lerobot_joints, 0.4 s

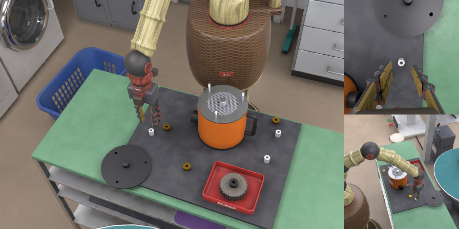R joints 27 21 32 84 1 44 -10, 566 -271 958, 0 1 -100, -30 -95 -1, 44. Torso joints 266. Base. Camera 1472 -16 2124, -62 -12 -78, -10 99 -7
{"j1.pos": 27.1, "j2.pos": 20.9, "j3.pos": 31.5, "j4.pos": 84.0, "j5.pos": 0.6, "j6.pos": 43.8, "j7.pos": -10.3, "grip.pos": 33, "t1.pos": 265.5, "forward.pos": 0.0, "left.pos": 0.0, "turn_left.pos": 0.0}

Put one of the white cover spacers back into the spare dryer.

{"j1.pos": 27.0, "j2.pos": 22.1, "j3.pos": 32.6, "j4.pos": 83.9, "j5.pos": 0.5, "j6.pos": 41.1, "j7.pos": -10.1, "grip.pos": 33, "t1.pos": 265.6, "forward.pos": 0.0, "left.pos": 0.0, "turn_left.pos": 0.0}
